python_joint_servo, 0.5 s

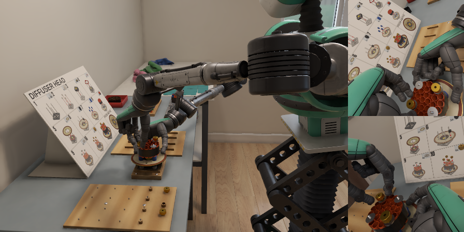R joints 54 34 -71 102 24 -27 103, 526 92 878, 2 86 -50, 100 -1 2, 47, tips 18 4 124, 15 89 125, 6 44 74, -10 40 66, -21 39 59. L joints 117 51 -117 102 98 -39 2, 547 137 930, -1 1 -100, -70 72 1, 22, tips 15 -28 124, 24 -65 125, 6 -65 125, -10 -41 63, -22 -40 57. Torso joints 233. Base. Camera 375 927 1296, 8 -94 -34, -100 -8 -2
right.servo_j([0.945, 0.591, -1.231, 1.785, 0.422, -0.472, 1.791])
right.gripper.move(0.047)
right.move_thumb(0.018, 0.004, 0.124)
right.move_index(0.015, 0.089, 0.125)
right.move_middle(0.006, 0.044, 0.074)
right.move_ring(-0.010, 0.040, 0.066)
right.move_little(-0.021, 0.039, 0.059)
left.servo_j([2.038, 0.893, -2.050, 1.777, 1.714, -0.683, 0.027])
left.gripper.move(0.022)
left.move_thumb(0.015, -0.028, 0.124)
left.move_index(0.024, -0.065, 0.125)
left.move_middle(0.006, -0.065, 0.125)
left.move_ring(-0.010, -0.041, 0.063)
left.move_little(-0.022, -0.040, 0.057)
torso.move(0.233)
base.move(0.000, 0.000, 0.000)

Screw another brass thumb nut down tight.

right.servo_j([0.945, 0.591, -1.234, 1.777, 0.433, -0.474, 1.785])
right.gripper.move(0.048)
right.move_thumb(0.017, 0.004, 0.124)
right.move_index(0.012, 0.090, 0.126)
left.servo_j([1.961, 0.791, -1.930, 1.921, 1.040, -1.164, 1.391])
left.gripper.move(0.021)
left.move_thumb(0.015, -0.028, 0.125)
left.move_ring(-0.010, -0.041, 0.065)
left.move_little(-0.021, -0.040, 0.059)
